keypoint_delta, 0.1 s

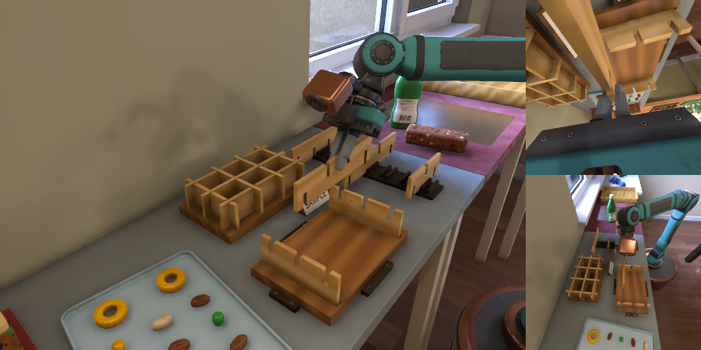R 134 374 688, -39 82 -43, 74 0 -67, 8. Camera 1488, -2 50 87, 100 4 0

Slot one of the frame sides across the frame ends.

R456505451505500494494500505
